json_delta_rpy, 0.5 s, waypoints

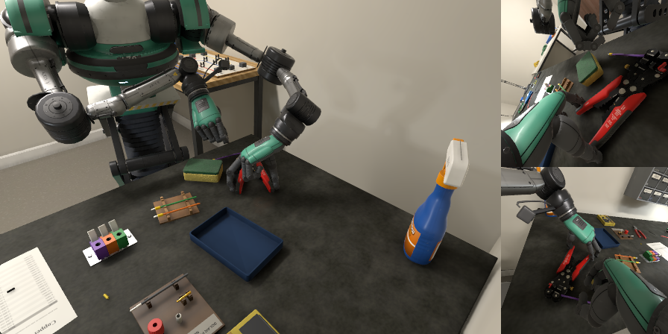R 354 197 63, 12 39 -91, 96 -28 0, 6, tips 18 32 106, 18 62 108, 7 43 74, -10 40 66, -21 39 60. L 522 204 14, 18 -10 -98, 38 92 -3, 94, tips 15 8 124, 24 -101 125, 6 -102 125, -10 -40 66, -21 -39 59. Base. Camera 1059 -67 457, -76 36 -54, 43 90 0

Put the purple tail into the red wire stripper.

{"right": {"position": {"x": -1.0, "y": -1.7, "z": -71.4}, "rotation": {"roll": -1.0, "pitch": 0.6, "yaw": 1.1}, "thumb": {"thumb_x": 0.0, "thumb_y": -0.8, "thumb_z": 0.1}, "index": {"index_x": -0.1, "index_y": 0.3, "index_z": 0.0}, "middle": {"middle_x": 0.0, "middle_y": 0.0, "middle_z": 0.1}, "ring": {"ring_x": -0.1, "ring_y": -0.1, "ring_z": 0.1}, "little": {"little_x": 0.3, "little_y": 0.0, "little_z": 0.0}}, "left": {"position": {"x": 0.0, "y": 0.0, "z": -0.1}, "thumb": {"thumb_x": -0.3, "thumb_y": 0.0, "thumb_z": 0.7}, "index": {"index_x": 0.1, "index_y": -0.4, "index_z": 0.0}, "middle": {"middle_x": 0.0, "middle_y": 0.7, "middle_z": 0.0}, "ring": {"ring_x": 0.0, "ring_y": -0.1, "ring_z": 0.0}, "little": {"little_x": 0.2, "little_y": 0.0, "little_z": 0.0}}, "base": {"forward": 0.1, "left": -0.1, "turn_left": 0.0}}
